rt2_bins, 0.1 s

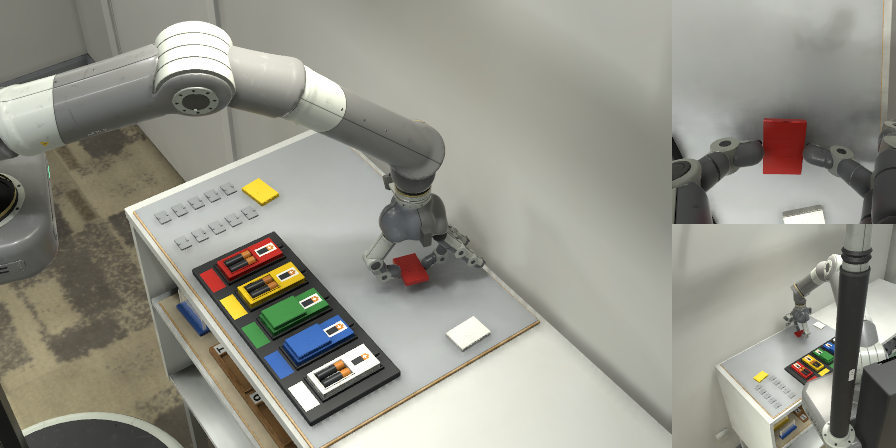R 731 -98 39, 2 0 -100, 100 5 2, 39, tips 0 -33 158, 30 114 166, 0 30 160, -30 116 164. Base. Camera 299 -1163 1248, 19 70 -69, 96 -29 -2

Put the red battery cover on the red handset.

0 128 128 128 128 128 128 194 128 128 128 128 128 128 128 128 128 128 128 128 128 128 128
